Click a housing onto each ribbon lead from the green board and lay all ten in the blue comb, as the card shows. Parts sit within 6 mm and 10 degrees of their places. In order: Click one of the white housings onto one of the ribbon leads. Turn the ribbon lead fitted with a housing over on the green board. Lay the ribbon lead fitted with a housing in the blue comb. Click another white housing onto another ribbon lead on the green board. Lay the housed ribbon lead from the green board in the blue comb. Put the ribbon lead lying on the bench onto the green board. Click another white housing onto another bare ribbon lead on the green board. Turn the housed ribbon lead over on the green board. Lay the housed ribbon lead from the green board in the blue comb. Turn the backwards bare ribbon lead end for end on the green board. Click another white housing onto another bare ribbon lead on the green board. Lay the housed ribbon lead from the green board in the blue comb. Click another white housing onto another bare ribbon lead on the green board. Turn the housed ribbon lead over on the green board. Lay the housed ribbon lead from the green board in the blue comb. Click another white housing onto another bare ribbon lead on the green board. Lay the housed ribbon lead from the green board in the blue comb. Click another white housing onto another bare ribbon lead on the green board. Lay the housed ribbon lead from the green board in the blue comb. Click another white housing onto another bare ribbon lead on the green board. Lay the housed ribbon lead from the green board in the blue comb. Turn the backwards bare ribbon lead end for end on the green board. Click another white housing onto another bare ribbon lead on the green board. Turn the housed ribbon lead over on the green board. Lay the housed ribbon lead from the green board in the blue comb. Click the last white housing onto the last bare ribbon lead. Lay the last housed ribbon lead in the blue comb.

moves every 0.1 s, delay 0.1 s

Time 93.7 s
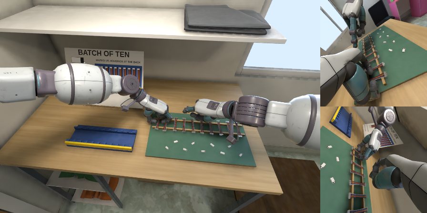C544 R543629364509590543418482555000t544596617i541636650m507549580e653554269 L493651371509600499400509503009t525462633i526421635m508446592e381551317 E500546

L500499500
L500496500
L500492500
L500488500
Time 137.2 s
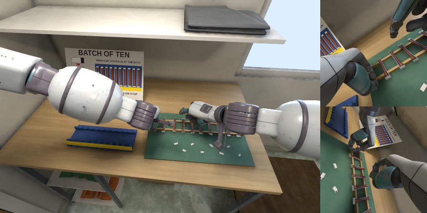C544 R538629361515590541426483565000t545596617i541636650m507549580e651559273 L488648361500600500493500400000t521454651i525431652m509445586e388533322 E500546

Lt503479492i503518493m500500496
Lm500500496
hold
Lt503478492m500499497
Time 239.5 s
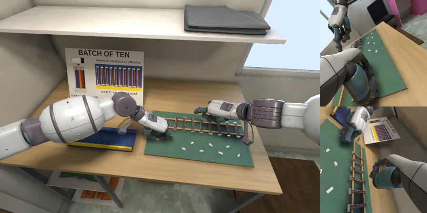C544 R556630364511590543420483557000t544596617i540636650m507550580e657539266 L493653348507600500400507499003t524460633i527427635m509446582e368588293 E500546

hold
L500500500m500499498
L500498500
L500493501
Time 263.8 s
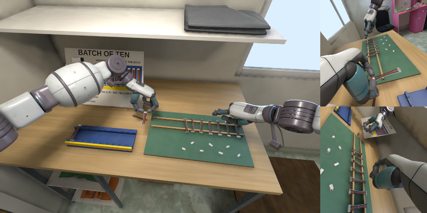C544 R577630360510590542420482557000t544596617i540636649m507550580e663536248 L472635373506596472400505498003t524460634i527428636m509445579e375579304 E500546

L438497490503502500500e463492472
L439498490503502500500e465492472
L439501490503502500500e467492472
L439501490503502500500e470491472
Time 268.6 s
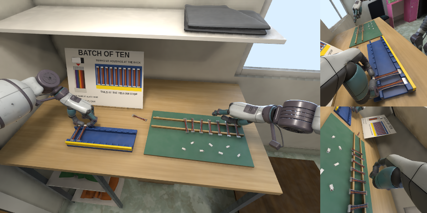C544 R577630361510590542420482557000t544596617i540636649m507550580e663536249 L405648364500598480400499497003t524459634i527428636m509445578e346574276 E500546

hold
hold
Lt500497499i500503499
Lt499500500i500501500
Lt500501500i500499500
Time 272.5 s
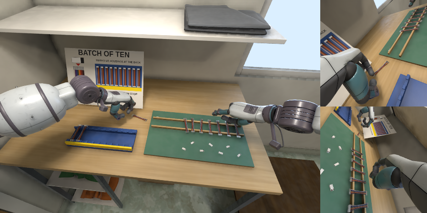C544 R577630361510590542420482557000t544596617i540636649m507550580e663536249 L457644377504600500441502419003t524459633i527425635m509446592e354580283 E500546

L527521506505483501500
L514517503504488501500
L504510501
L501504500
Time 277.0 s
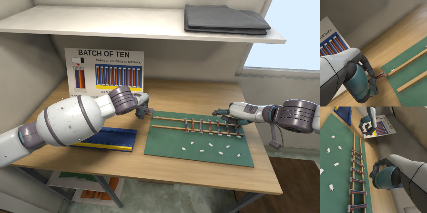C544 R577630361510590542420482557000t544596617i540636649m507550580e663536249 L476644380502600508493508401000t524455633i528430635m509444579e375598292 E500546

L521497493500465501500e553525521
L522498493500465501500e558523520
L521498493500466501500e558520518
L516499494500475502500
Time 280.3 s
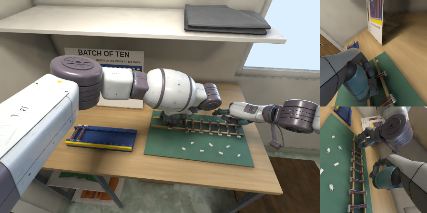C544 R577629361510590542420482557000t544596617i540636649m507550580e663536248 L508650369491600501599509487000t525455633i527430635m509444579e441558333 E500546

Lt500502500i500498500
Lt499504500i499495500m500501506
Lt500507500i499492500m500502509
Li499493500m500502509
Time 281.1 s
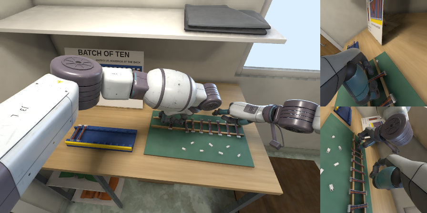C544 R577629361510590542420482557000t544596617i540636649m507550580e663536248 L508650369491600501599509488009t524463633i526421635m509446592e441558333 E500546

L500503500
L500504499
L500503500
L500502500
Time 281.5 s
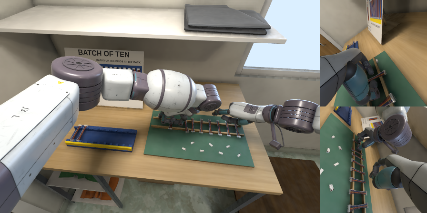C544 R577629361510590542420482557000t544596617i540636649m507550580e663536248 L508651369491600501599509488009t524463633i526421635m509446593e441559332 E500546

L500499500
L500495500
L500490500
L500487500
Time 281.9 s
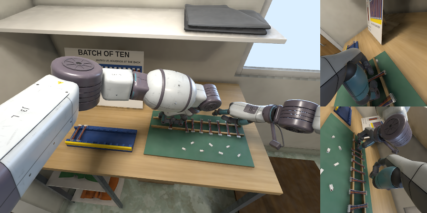C544 R577629361510590542420482557000t544596617i540636649m507550580e663536248 L508649369491600501599509487009t524463633i526421635m509446593e441558333 E500546

L500484500500504500500
L500482500500511500500
L500485499500513500500e491481502
L500492499500508500500
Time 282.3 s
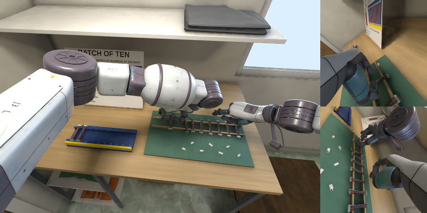C544 R577630361510590542420482557000t544596617i540636649m507550580e663536248 L508643369492600502597509476009t524463633i526421635m509446593e438553333 E500546

hold
hold
hold
hold
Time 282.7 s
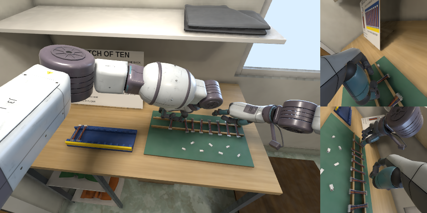C544 R577630361510590542420482557000t544596617i540636649m507550580e663536249 L508643369492600502596509474009t524463633i526421635m509446593e438552333 E500546

L499498500499504496500
L499495499498510492500
L498491497496519491500
L499489494495527491500e464482498
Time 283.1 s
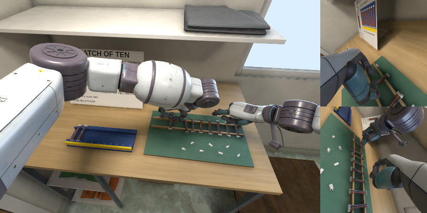C544 R577630361510590542420482557000t544596617i540636649m507550580e663536249 L508641369500600500592500461009t524463633i526421635m509446593e430550333 E500546

L501489491495532491500e463480497
L503491488495533492500e463482495
L504494486494534493500e466486494
L504494487493534495500e468489493
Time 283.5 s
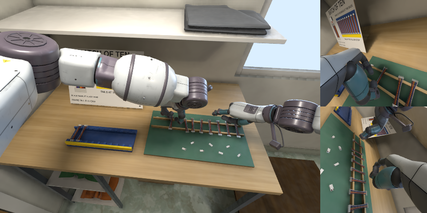C544 R577630361510590543420482557000t544596617i540636649m507550580e663536249 L510637364508599490564487425009t524463633i526421635m509446593e416542332 E500546

L504496486493534496500e472491493
L505496486494534496500e475490493
L506498485494534497500e480492494
L506499485495533499500e483495495
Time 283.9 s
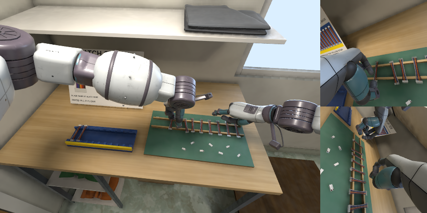C544 R577630361510590542420482557000t544596617i540636649m507550580e663536249 L512636358505597478521478405009t524463633i526421635m509446593e407538329 E500546

L506500485496533499500e487494496
L507501485497534499500e488494496
L506502484498534500500e491494497
L506502483499534500500e494495498
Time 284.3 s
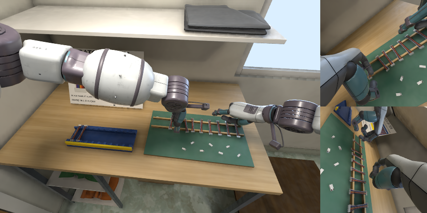C544 R577630361510590543420482557000t544596617i540636649m507550580e663536249 L514636351493597475476474407009t524463633i526421635m509446593e403536328 E500546

L506504483499534500500e494497498
L506504484500534499500e495497498
L506505484501533498500e495496498
L505506483502533497500e495498498
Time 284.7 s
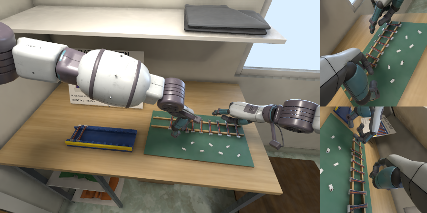C544 R577630361510590542420482557000t544596617i540636649m507550580e663536249 L516637345483597482435475428009t524463633i526421635m509446593e401534327 E500546

L505507484502534496500e492500497
L504508484502534495500e493501497
L503510485502534494500e494500498
L502512486501533493500e494502498
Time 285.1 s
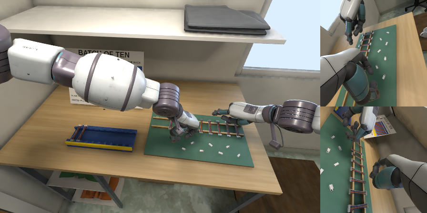C544 R577630361510590543420482557000t544596617i540636649m507550580e663536249 L518640339483598495408482466009t524463633i526421635m509446593e399533327 E500546

L502512489500531492500e497503499
L501511492500529492500e498506499
L501512494499527493500e491527496
L501513496498525493500e484552491
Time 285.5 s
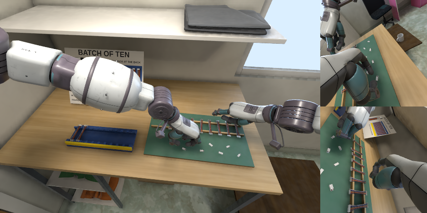C544 R577630361510590543420482557000t544596617i540636649m507550580e663536249 L519645335493600502401493507009t524463633i526421635m509446593e397537326 E500546

L499513498497524492500e483560488
L498511499497519491500e485554486
L498507500497514491500e488541487
L500504500498507494500e494524492
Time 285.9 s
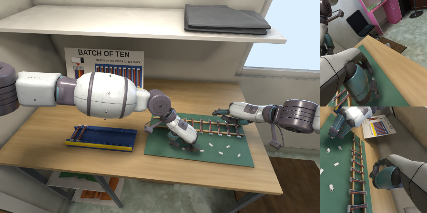C544 R577629361510590543420482557000t544596617i540636649m507550580e663536248 L519649334505600499406505534009t524463633i526421635m509446593e391558321 E500546

hold
hold
hold
hold
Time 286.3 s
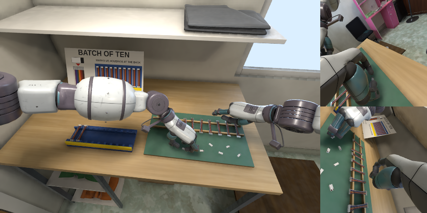C544 R577630361510590542420482557000t544596617i540636649m507550580e663536248 L519649334507600498407507536009t524463633i526421635m509446593e390561320 E500546

L499500500
L499500500
L499500500
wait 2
L506503502500503501500
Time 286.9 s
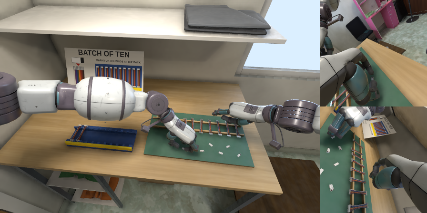C544 R577630361510590542420482557000t544596617i540636649m507550580e663536249 L519649334507600498407507536009t524463633i526421635m509446593e390560320 E500546

L511506503499505501500
L510508502
L505508501
L501508500
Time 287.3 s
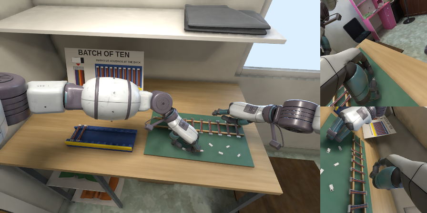C544 R577630361510590542420482557000t544596617i540636649m507550580e663536248 L522652335506600496408507540009t524463633i526421635m509446593e394563321 E500546

L500506500
L500504500
hold
hold
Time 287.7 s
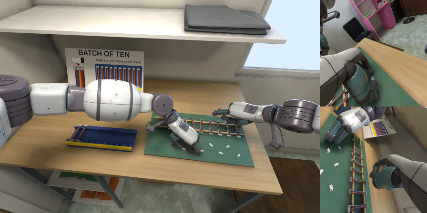C544 R577630361510590542420482557000t544596617i540636649m507550580e663536249 L522653335506600497408507540009t524463632i526421635m509446593e395564321 E500546

Lt500497501i500503500
Li500505500
Lt500496501
Li501505500
Li501505500
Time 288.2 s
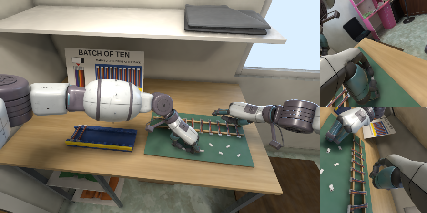C544 R577630361510590542420482557000t544596617i540636649m507550580e663536249 L522653336506600497408506540005t524461633i527425635m509446593e395564321 E500546

Lt500497500i501505500
Lt500501500i500501500
Lt500498499i500502499m500500499
Li500502498m500500497
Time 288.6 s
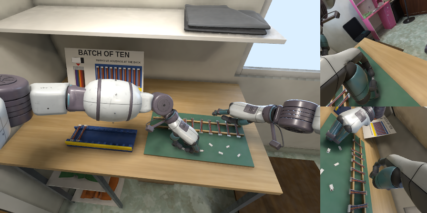C544 R577630361510590542420482557000t544596617i540636649m507550580e663536249 L522653335506600497408506540004t524461633i527428635m509446593e395564321 E500546

Lt500495499i500503499m500501496
Lm500500496
Li501504498m500500496
hold
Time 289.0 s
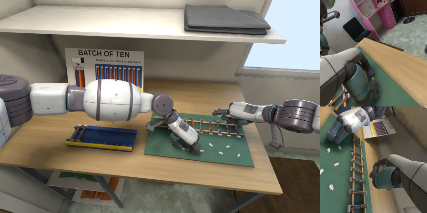C544 R577629361510590543420482557000t544596617i540636649m507550580e663536249 L522653335506600497408506540004t524461633i527428635m509446588e395564321 E500546

Lt501494498i501506497m500500496
hold
Lt501493498m500500496
hold
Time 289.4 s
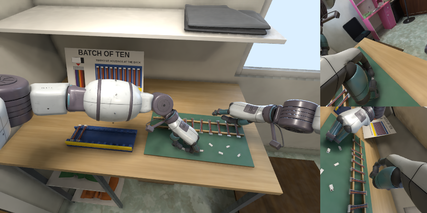C544 R577630361510590543420482557000t544596617i540636649m507550580e663536249 L522653335506600497408506540004t524461633i527428635m509446583e395564321 E500546

Li501507497m500499497
hold
L501502500
L501500500m500499498
L500496500
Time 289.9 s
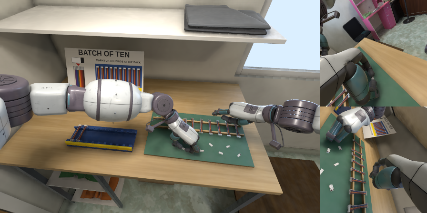C544 R577630361510590542420482557000t544596617i540636649m507550580e663536249 L522653335506600497408506540004t524461633i527428635m509445580e395564321 E500546

L500491500
L500487502e498490501
L499485504500499500500t500492497e498489502
L497484513499496500500e497490501
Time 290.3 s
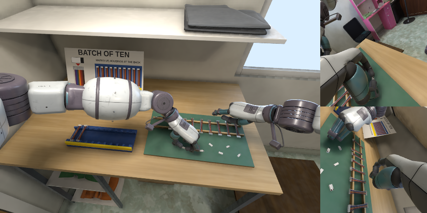C544 R577630361510590543420482557000t544596617i540636649m507550580e663536249 L522649336506600497408507539004t524461633i527429635m509444579e394561322 E500546

L494483527497494501500e497492501
L492482541497492501500e499492501
L490488547496491501500e502496501
R497501501 L490492550497491501500e504499502
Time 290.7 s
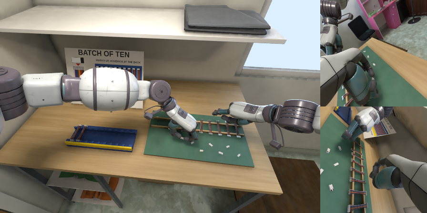C544 R577630361510590542420482557000t544596617i540636649m507550580e663536249 L519642348505600494405507531004t524461633i527429636m509444579e394558322 E500546

R490501502 L489496550497491501500e507501503
R479502503500501500500 L490500550497491501500e510503504
R467501506 L490503551497490501500e514503505
R458503508500502500500 L491509549497491501500e517507505
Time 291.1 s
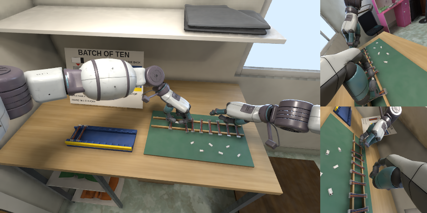C544 R571630362511590542420482558000t544596617i540636649m507550580e661538255 L515641369505599489402507518004t524461633i527429636m509444579e398560324 E500546

R453503509500502500500 L492514546498491501500e519509505
R451504508500502500500 L495518535499493501500e517511504
R451504508 L498518519500495501500e511509502
R453505508501502500500 L500514506500497501500
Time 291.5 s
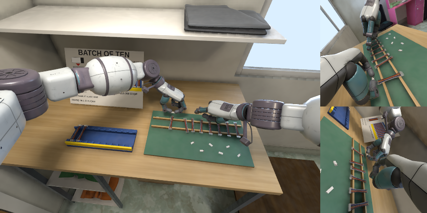C544 R552631365512590541422483560000t544596617i540636649m507550580e653542271 L512646385506599486400507506004t524461633i527429636m509444579e405564325 E500546

R455505508501502500500
R462506506
R473505505500501500500
R485504503
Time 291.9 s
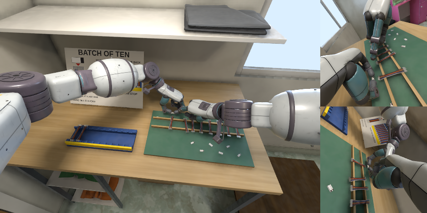C544 R535634368513590541423483562000t544596617i540636649m507550580e645548285 L512649385505599486400506504004t524461633i527429636m509444579e406564325 E500546

R494502501
L501500499
Lt502492497
hold
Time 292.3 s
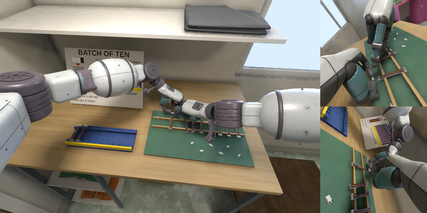C544 R532634369513590541424483562000t544596617i540636649m507550580e644549286 L512649385505599486400506505004t524461634i527429636m509444579e406564325 E500546

hold
R500500500
hold
L501500500
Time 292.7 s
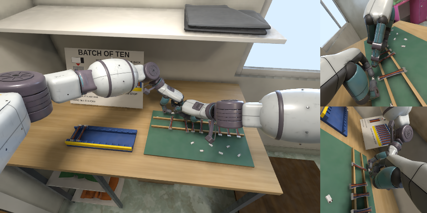C544 R532634369513590541424482562000t544596617i540636649m507550580e644549286 L512649385505599486400506505004t524461634i527429636m509444579e406564325 E500546

hold
hold
hold
R496512497501500499500e496505504 L499501500499499502500
R493523495 L499502499497499504500
